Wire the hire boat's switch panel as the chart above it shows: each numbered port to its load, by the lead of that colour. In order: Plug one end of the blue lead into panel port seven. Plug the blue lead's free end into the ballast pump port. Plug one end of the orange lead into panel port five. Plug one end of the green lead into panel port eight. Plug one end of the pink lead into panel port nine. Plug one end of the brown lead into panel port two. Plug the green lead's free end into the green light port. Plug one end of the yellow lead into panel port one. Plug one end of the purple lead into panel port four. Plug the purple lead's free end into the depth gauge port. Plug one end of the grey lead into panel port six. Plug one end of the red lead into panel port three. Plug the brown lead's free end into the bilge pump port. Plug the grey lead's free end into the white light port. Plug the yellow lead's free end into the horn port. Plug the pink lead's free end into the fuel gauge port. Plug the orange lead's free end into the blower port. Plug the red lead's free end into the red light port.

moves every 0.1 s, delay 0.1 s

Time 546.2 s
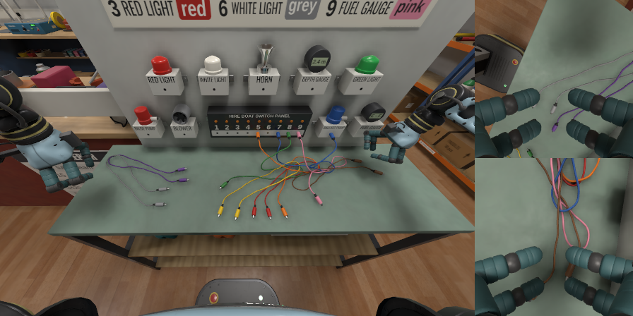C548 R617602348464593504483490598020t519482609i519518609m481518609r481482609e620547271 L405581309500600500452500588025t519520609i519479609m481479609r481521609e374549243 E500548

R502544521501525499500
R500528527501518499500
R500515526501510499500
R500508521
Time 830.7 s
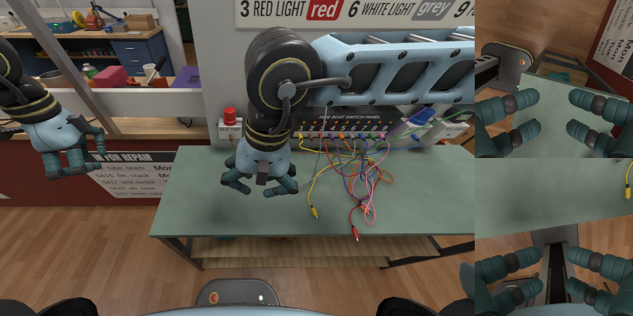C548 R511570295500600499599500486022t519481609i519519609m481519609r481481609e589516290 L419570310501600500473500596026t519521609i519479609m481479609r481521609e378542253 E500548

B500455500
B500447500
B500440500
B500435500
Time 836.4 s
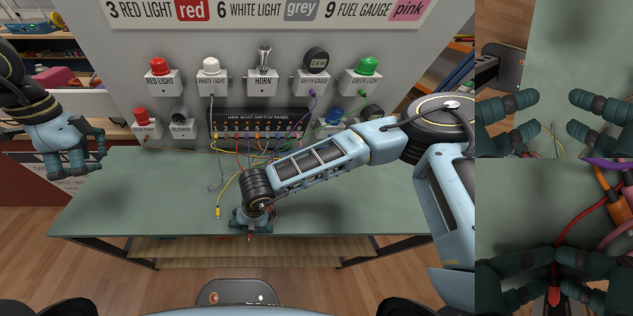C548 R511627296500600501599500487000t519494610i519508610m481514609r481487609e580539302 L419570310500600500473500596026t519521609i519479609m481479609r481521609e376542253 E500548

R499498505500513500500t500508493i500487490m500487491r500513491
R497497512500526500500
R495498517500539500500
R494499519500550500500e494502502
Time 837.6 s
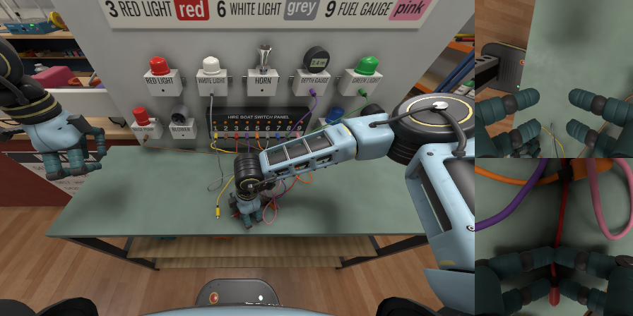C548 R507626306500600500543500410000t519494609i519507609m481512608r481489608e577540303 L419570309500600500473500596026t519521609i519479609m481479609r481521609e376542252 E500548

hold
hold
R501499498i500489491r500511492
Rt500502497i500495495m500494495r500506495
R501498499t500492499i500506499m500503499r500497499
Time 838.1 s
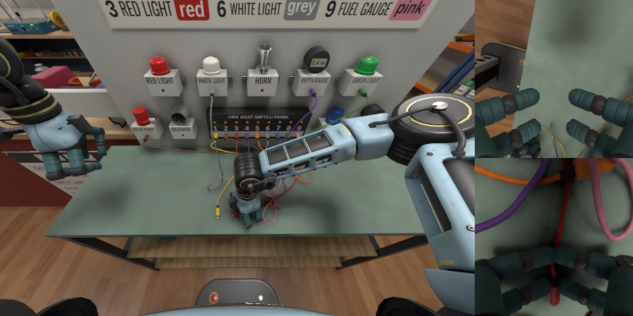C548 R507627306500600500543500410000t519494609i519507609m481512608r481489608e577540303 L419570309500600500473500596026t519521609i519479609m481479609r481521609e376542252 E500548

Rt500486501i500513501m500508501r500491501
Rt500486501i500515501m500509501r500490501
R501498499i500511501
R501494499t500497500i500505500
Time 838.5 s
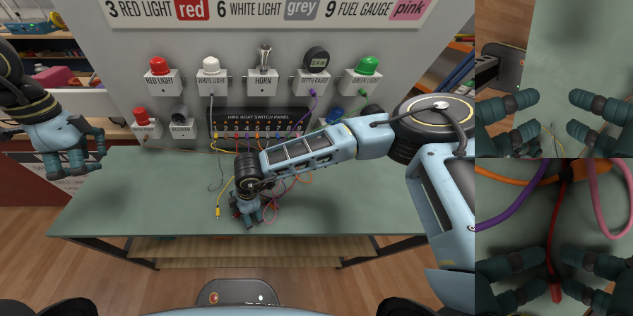C548 R507626306500600500543500410017t519483609i519516609m481517609r481483609e577540303 L419570309500600500473500596026t519521609i519479609m481479609r481521609e376542252 E500548

R501489499i500501500m500501500r500499500
R501485499
R501483499
R501487499
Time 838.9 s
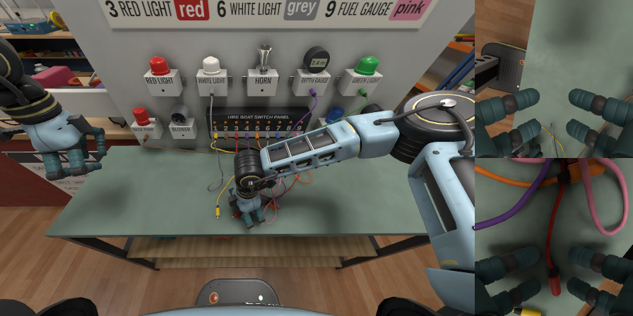C548 R507623306500600500543500410025t519479609i519521609m481521609r481479609e578538302 L419570309500600500473500596026t519521609i519479609m481479609r481521609e376542252 E500548

hold
hold
hold
R494498500500488500500
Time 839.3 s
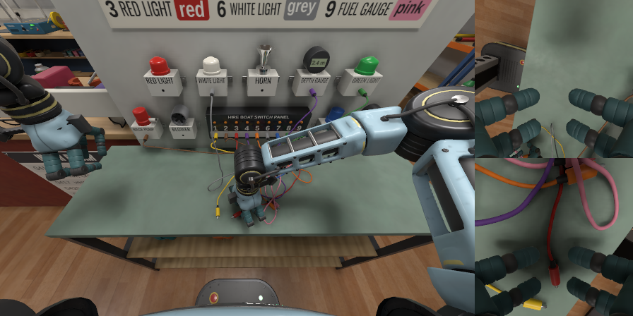C548 R507620306500600500543500410025t519479609i519521609m481521609r481479609e578537302 L419570309500600500473500596026t519521609i519479609m481479609r481521609e376542252 E500548

R486497502500475500500
R474496503500457500500
R465497505500444500500
R459502507500435500500
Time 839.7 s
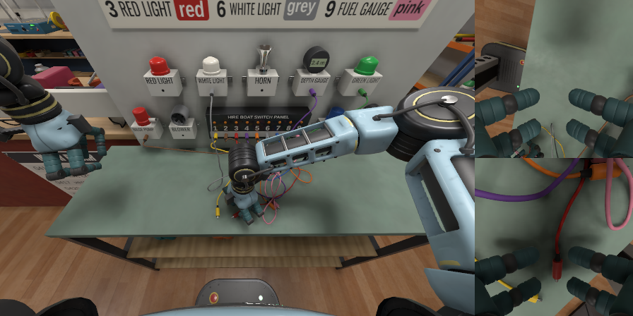C548 R503619307500600500564500423025t519479609i519521609m481521609r481479609e574538303 L419570309500600500473500596026t519521609i519479609m481479609r481521609e376542252 E500548

R457508508500434501500
R462511507500442501500e463515504
R471511505500455501500e471512502
R483507503501472501500e482505500
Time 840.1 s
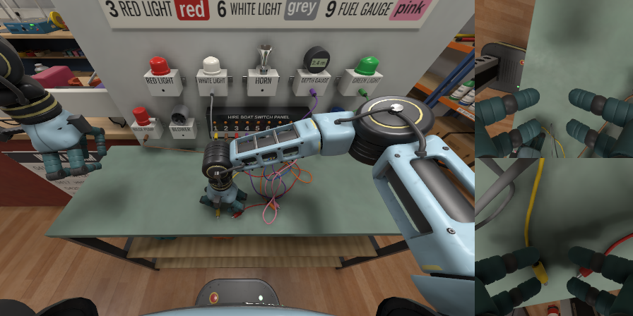C548 R489621310501600499599499486025t519479609i519521609m481521609r481479609e562543305 L419570309500600500473500596026t519521609i519479609m481479609r481521609e377542252 E500548

Re492503500
hold
hold
hold
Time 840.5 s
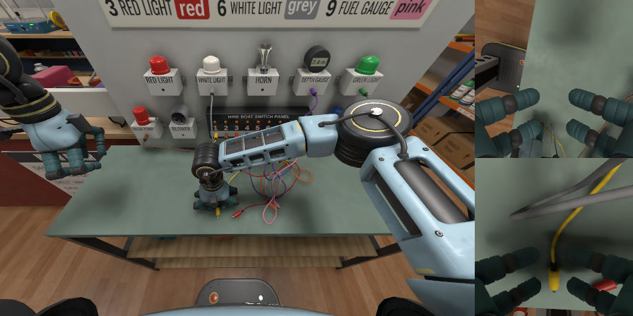C548 R485623311501600500599499511025t519479609i519521609m481521609r481479609e557544305 L419569309500600500473500596026t519521609i519479609m481479609r481521609e377542252 E500548

hold
R501504499
R501509499
R501513499500500501500
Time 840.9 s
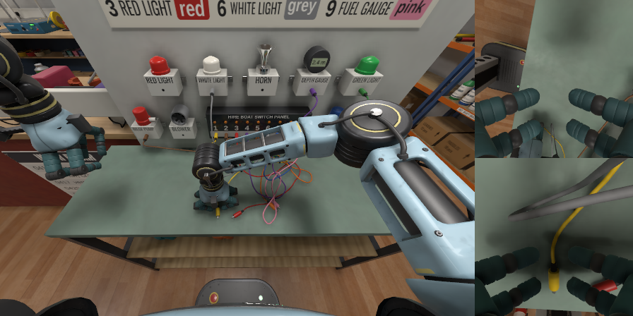C548 R485624311501600500599499511025t519479609i519521609m481521609r481479609e557544305 L419570309500600500473500596026t519521609i519479609m481479609r481521609e376542252 E500548

R500513499
R501509499
hold
hold
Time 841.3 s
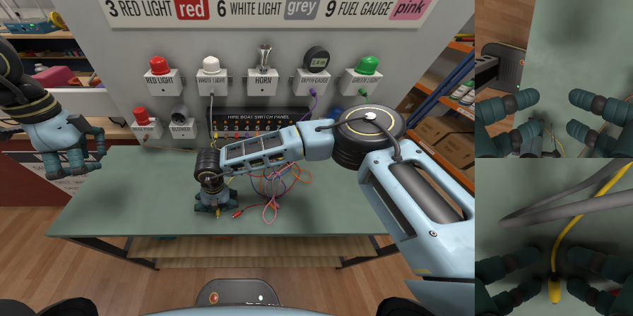C548 R484627311500600500599500511024t519480609i519520608m481520608r481480609e557546306 L419570310500600500473500596026t519521609i519479609m481479609r481521609e376542253 E500548

hold
Rt500504501i500496501m500496501r500504501
R502503500500499499500
Rt500504501i500496501m500496501r500504501
Rt500504501i500496501m500496501r500504501
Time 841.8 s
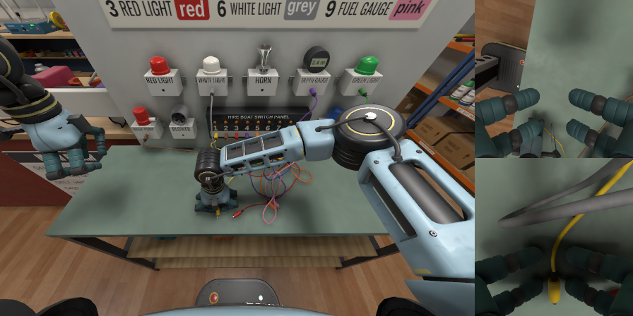C548 R485627311500600500599500511019t519483609i519518608m481518608r481482608e557546306 L419570310500600500473500596026t519521609i519479609m481479609r481521609e376542253 E500548

Rt500504501i500496501m500496501r500504501
Rt500504501i500496501m500496501r500504501
Rt500504501i500496501m500496501r500504501
Rt500505500i500495500m500500501r500500501
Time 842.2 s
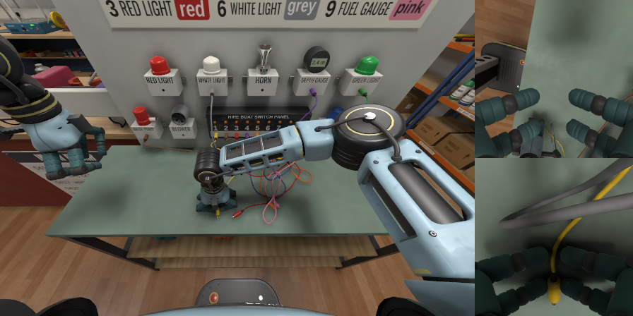C548 R485627311500600500599500512010t519487609i519514609m481514609r481486609e557546306 L419570310500600500473500596026t519521609i519479609m481479609r481521609e377542253 E500548

Rt500505500i500495500m500501500
Rt500505500i500495500r500499500
Rt500505501i500496501
Rt500504501i500496501
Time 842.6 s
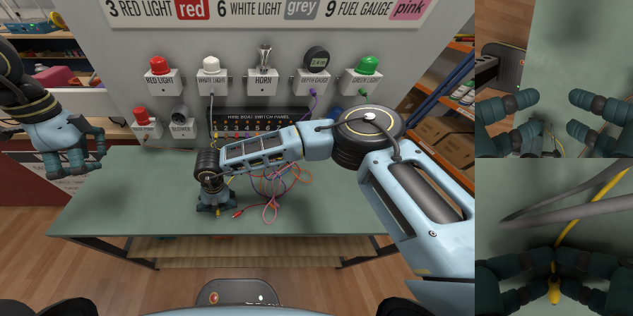C548 R485627311500600500599500512000t519493608i519508608m481513608r481487608e557546306 L419570310500600500473500596026t519521609i519479609m481479609r481521609e376542253 E500548

Rt500505500i500495500
R501501499t500500499
R501491499t500503498i500495497m500495498r500505498
R501477499t500506495i500491493m500491494r500509494
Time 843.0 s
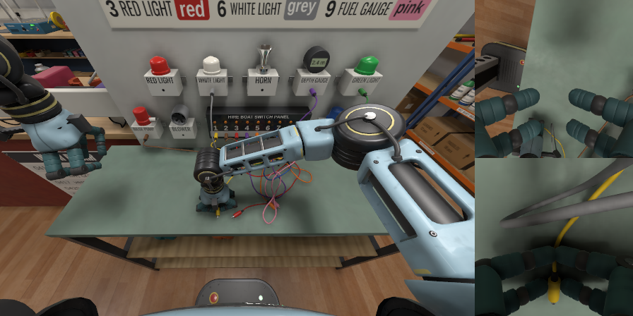C548 R485627311500600501599500512000t519495610i519508610m481514609r481486609e557546306 L419570310500600500473500596026t519521609i519479609m481479609r481521609e376542253 E500548

R501455499t500510492i500487489m500487491r500513491
R501438499
R501426498
R501421499
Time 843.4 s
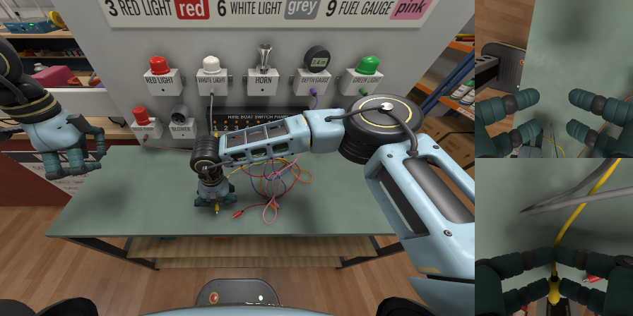C548 R485615311500600500599500512000t519495610i519507610m481511608r481489608e559540305 L419570309500600500473500596026t519521609i519479609m481479609r481521609e377542252 E500548

R501418499
R501419500499501500500
R504423501499506500500
R508430504499513499500
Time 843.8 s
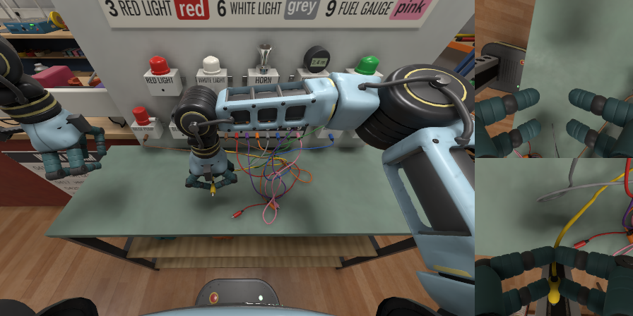C548 R485591311500600501599500512000t519495610i519507610m481511608r481489608e561529302 L419570309500600500473500596026t519521609i519479609m481479609r481521609e376542252 E500548

R518447510499529499500e508474488
R526463516499545499500
R533476520500558500500
R536482522500563500500
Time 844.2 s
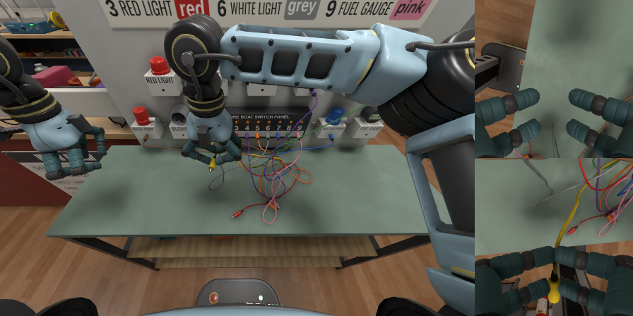C548 R488569313500600500600500491000t519495610i519507610m481511608r481489608e564520298 L419570309500600500473500596026t519521609i519479609m481479609r481521609e377542253 E500548

R536484520500565500500
R535484519500565500500
R533485517499566500500e518486487
R531485516500565500500
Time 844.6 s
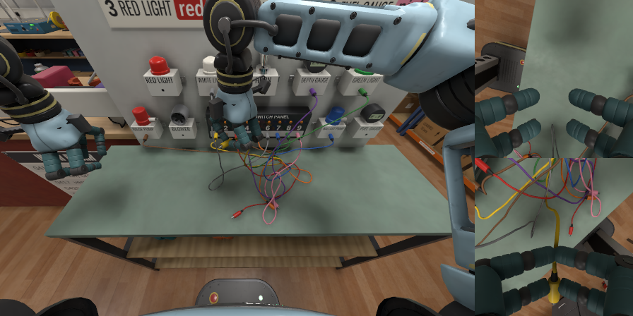C548 R501562322499600499560500420000t519495609i519507610m481511608r481489608e573516294 L419570309500600500473500596026t519521609i519479609m481479609r481521609e376542252 E500548

R529484516500565500500
R527484516500565500500
R525484516500566500500
R523485516500566500500
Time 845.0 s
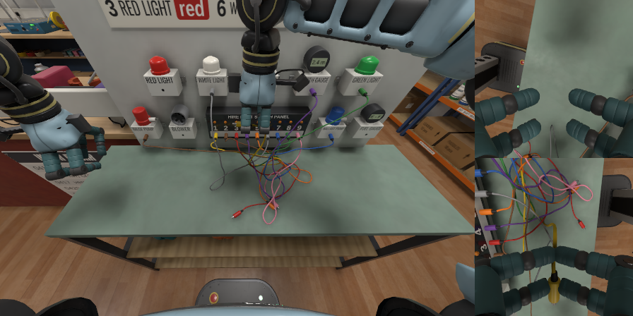C548 R511557328498600500487500401000t519495609i519507610m481511608r481489608e578511290 L419570309500600500473500596026t519521609i519479609m481479609r481521609e376542252 E500548

R521485518501565500500e498486489
R518486519501564500500
R514493524501559499500
R508501528501552499500
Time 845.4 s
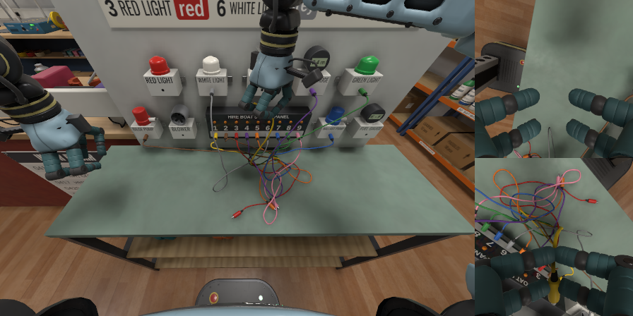C548 R518552334498600502421500438000t519495609i519507610m481511608r481489608e578507286 L419570309500600500473500596026t519521609i519479609m481479609r481521609e376542252 E500548

R503511532501543499500
R499515534501533500500
R499513528501521500500
R499508520501511500500
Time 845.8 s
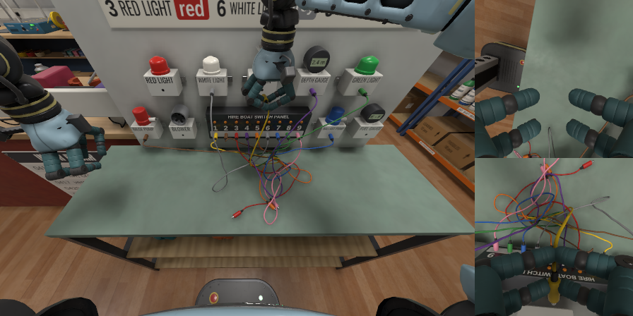C548 R519554345500600502401500489000t519495609i519507610m481511608r481489608e572507288 L419570309500600500473500596026t519521609i519479609m481479609r481521609e376542252 E500548

R500503510
R501501504
hold
hold
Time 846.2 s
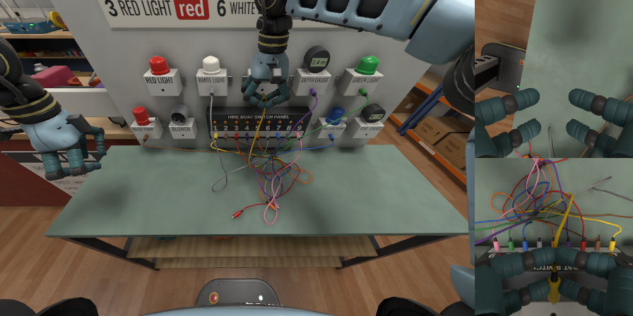C548 R519556350501600502400501499000t519495609i519507610m481511608r481489608e568509291 L419570309500600500473500596026t519521609i519479609m481479609r481521609e376542252 E500548

hold
R501500501
R501499504500500501500
R501499507
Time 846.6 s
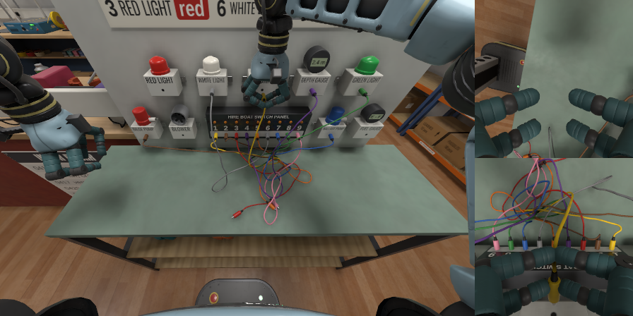C548 R519556351501600503400501498000t519495609i519507610m481511608r481489608e568510291 L419570309500600500473500596026t519521609i519479609m481479609r481521609e376542252 E500548

R501499509500499501500
R501500508
R501500506
R502499503500500500500
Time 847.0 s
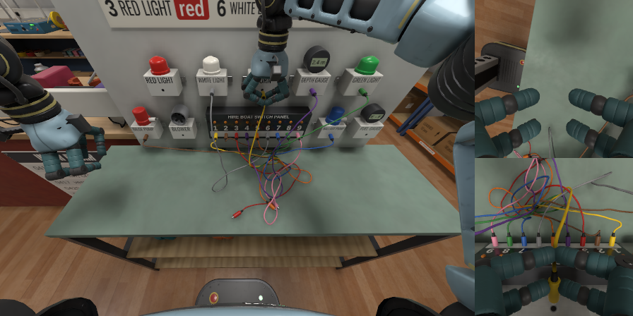C548 R519556354500600502400500498000t519495609i519507610m481511608r481489608e566511292 L419570309500600500473500596026t519521609i519479609m481479609r481521609e376542252 E500548

hold
hold
hold
R501500499
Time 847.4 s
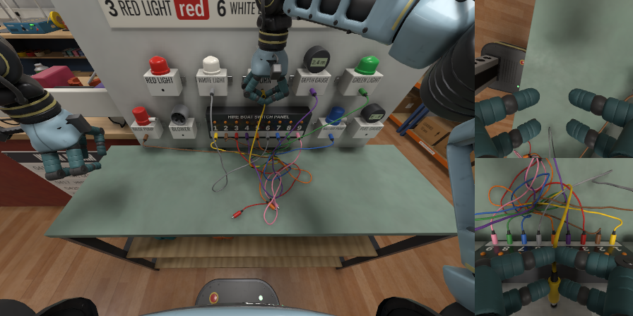C548 R519556355500600502400500498000t519495609i519507610m481511608r481489608e565512293 L419570309500600500473500596026t519521609i519479609m481479609r481521609e376542252 E500548

R501500500
R501500502
R501499502
R501499502
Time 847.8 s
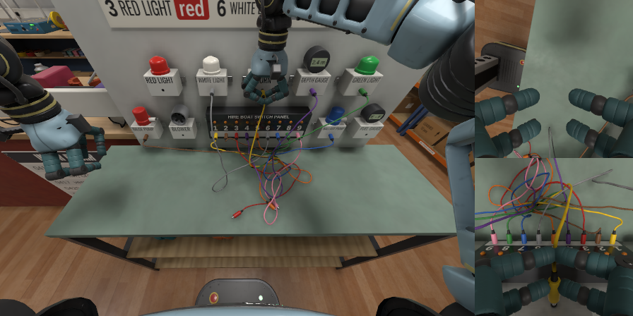C548 R519556355500600502400500498000t519495609i519507610m481511608r481489608e565512293 L419570309500600500473500596026t519521609i519479609m481479609r481521609e376542252 E500548

hold
hold
hold
Rt500510491i500485487m500488490r500512490
R501500500t500512489i500483483m500484487r500516487
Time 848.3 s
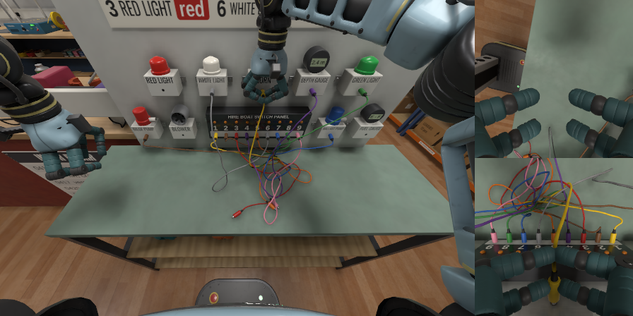C548 R519556356500600502400500497000t519495609i519507610m481511608r481489608e564512294 L419570310500600500473500596026t519521609i519479609m481479609r481521609e376542253 E500548

Ri500482483
R501500501
Ri500482483
hold
R501501501
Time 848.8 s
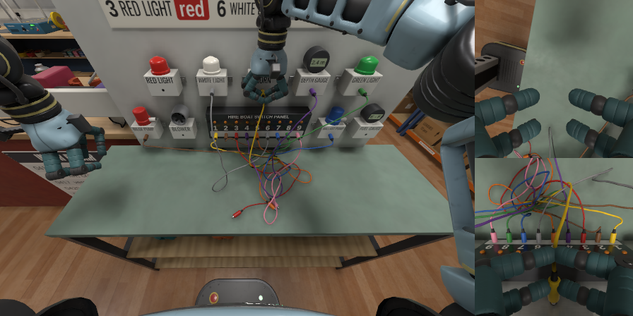C548 R519556356500600502400500497000t519495609i519507609m481511607r481490608e564513294 L419570310500600500473500596026t519521609i519479609m481479609r481521609e376542253 E500548

hold
R502501502
R502500503
R502500506
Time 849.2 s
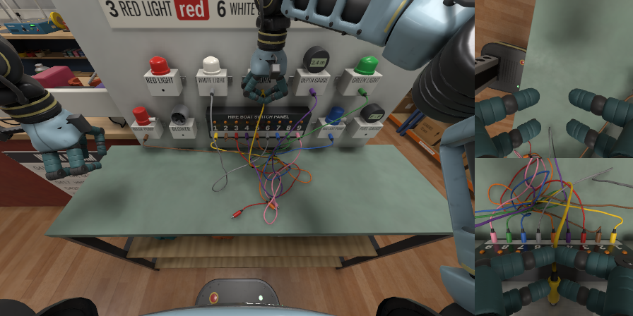C548 R519556356500600503400500498000t519495609i519507609m481511607r481489608e564513294 L419570310500600500473500596026t519521609i519479609m481479609r481521609e376542253 E500548

R501501508
R501501511
R501502512
R502503512
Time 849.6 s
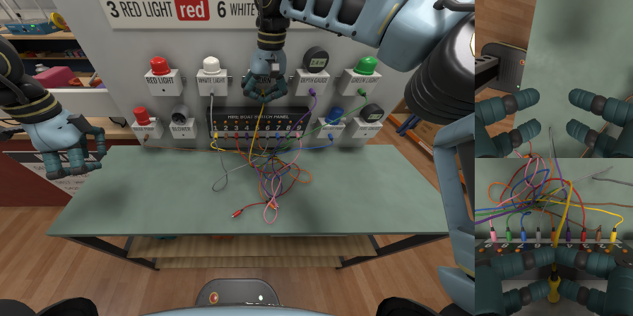C548 R519556359500600503400500497000t519495609i519507609m481511607r481489608e562514296 L419569310500600500473500596026t519521609i519479609m481479609r481521609e376542254 E500548

Rr500516487
R502503506
R501502502
R501502499
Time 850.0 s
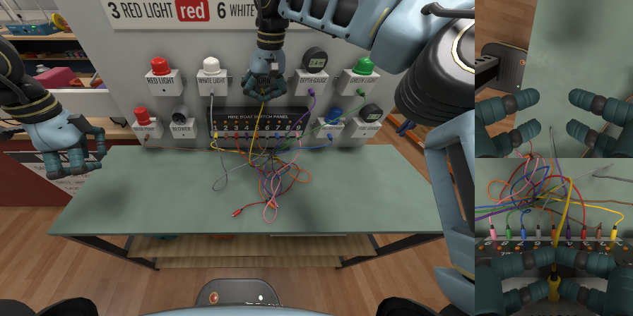C548 R519556360500600503400500497000t519495609i519507609m481510607r481489607e561515297 L419569310500600501473499596026t519521609i519479609m481479609r481521609e376542255 E500548

R501502497
hold
R501501498
hold
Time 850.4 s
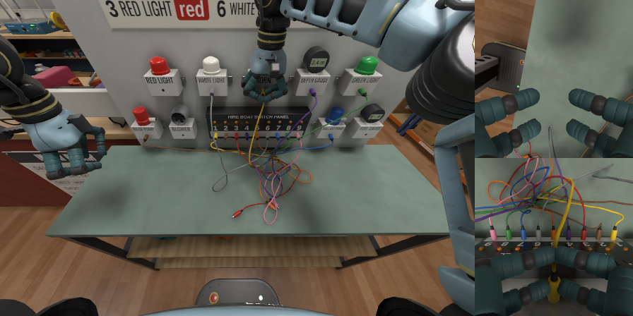C548 R519556358500600503400500498000t519495609i519507609m481510607r481489607e563513294 L419570310500600500473500596026t519521609i519479609m481479609r481521609e376542253 E500548

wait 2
Rt500511490i500484485m500486489r500514488
R501501500t500502495i500494492m500493495r500507494
Rt500492499i500506498m500503500r500497500
R501501501t500488500i500510500m500506502r500494502
Rt500488502i500511502m500507502r500494502
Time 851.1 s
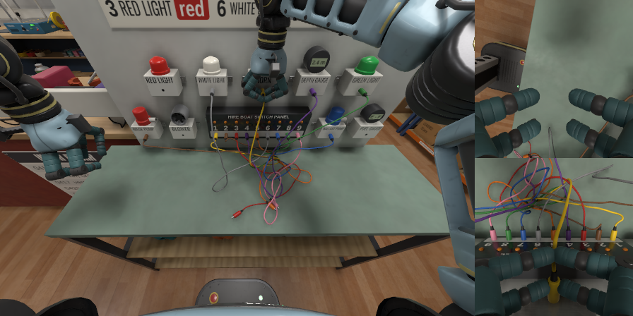C548 R519556358500600503400500498000t519494608i519507607m481511607r481488607e563514294 L419570309500600500473500596026t519521609i519479609m481479609r481521609e376542253 E500548

R501499500t500493501m500506502r500494502
R501495497t500498500i500503501m500503501r500497501
R502489492500499500500i500501500m500501500r500499500
R503482481499496500500m500499500r500501500
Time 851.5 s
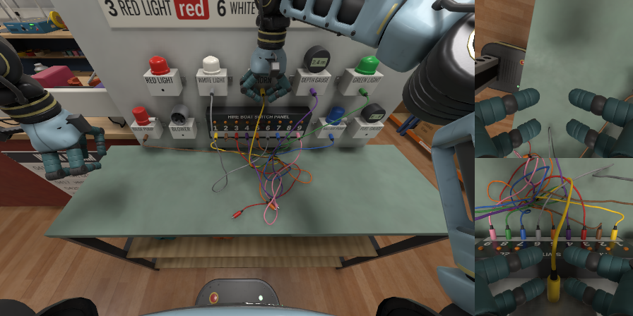C548 R519556358500600502400500498018t519482609i519517609m481518609r481482609e562514294 L419570309500600500473500596026t519521609i519479609m481479609r481521609e376542252 E500548

R504478469499492500500
R505478452498485500500
R507484439497480500500
R509500433495476499500e541485476
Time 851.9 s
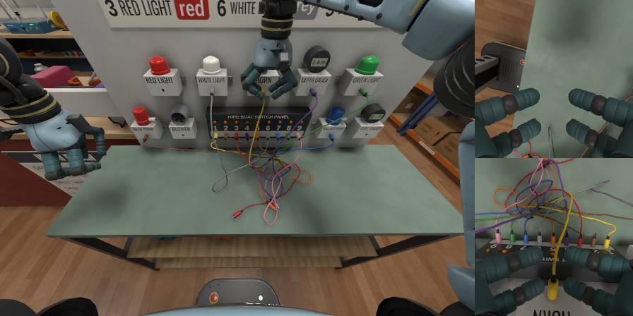C548 R520550349500600502401500489018t519483609i519517609m481517609r481483609e568509290 L419570309500600500473500596026t519521609i519479609m481479609r481521609e376542252 E500548

R510519434494474499500
R510537437493473498500
R511548440492472497500
R511553441492472496500
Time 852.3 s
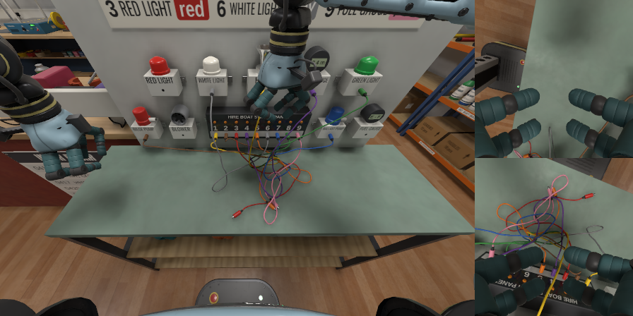C548 R522554328501600497408500461018t519483609i519517609m481517609r481483609e582505283 L419570310500600500473500596026t519521609i519479609m481479609r481521609e376542253 E500548

R511555442492473496500
R510559446492475496500
R509563452493477495500
R508568461494479495500e497515514
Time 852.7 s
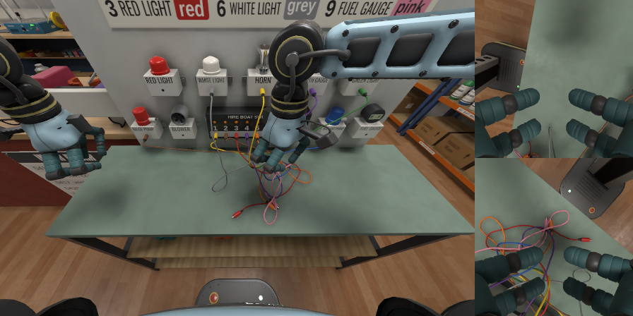C548 R525570311507599492422501437018t519483609i519517609m481517609r481483609e591509282 L419570310500600500473500596026t519521609i519479609m481479609r481521609e376542252 E500548

R507571468494481495500e489516519
R506572475494484494500
R505571480495486494500
R504565486496489496500
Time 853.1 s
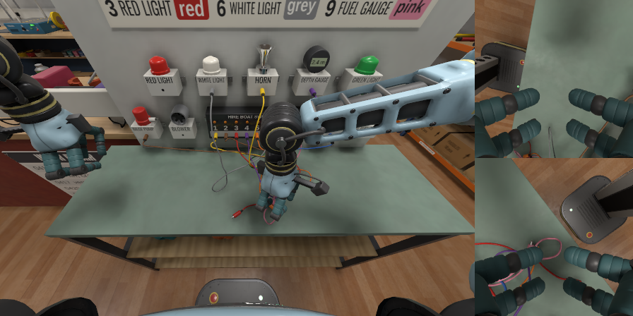C548 R528597297518597487442500419018t519483609i519517609m481517609r481483609e588515288 L419570310500600500473500596026t519521609i519479609m481479609r481521609e376542253 E500548

R503556490498492497500
R502542494
R501528497
R501514498
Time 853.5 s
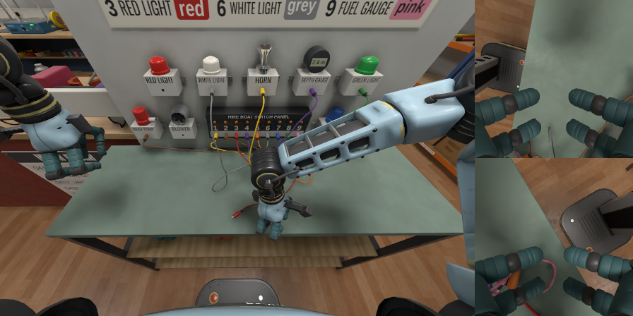C548 R529615293524596485450499413018t519483609i519517609m481517609r481483609e580523296 L419570310500600500473500596026t519521609i519479609m481479609r481521609e376542252 E500548

hold
hold
hold
R500504500t500505500i500495500m500495500r500505500
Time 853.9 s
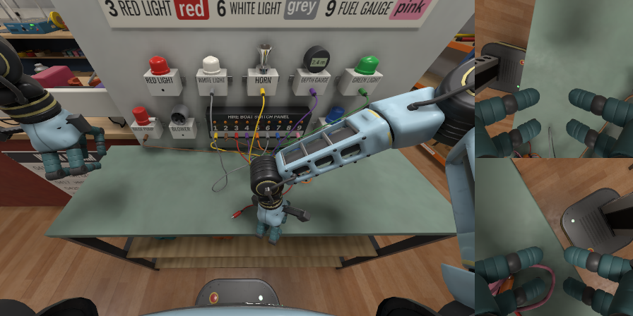C548 R529621293524596486451500413018t519483609i519517609m481517609r481483609e579524297 L419570309500600500473500596026t519521609i519479609m481479609r481521609e376542252 E500548

R500508501
R500512502t500505500i500495500m500495500r500505500
R500512501t500505500i500495500m500495500r500505500
R500509500t500505500i500495500m500495500r500505500
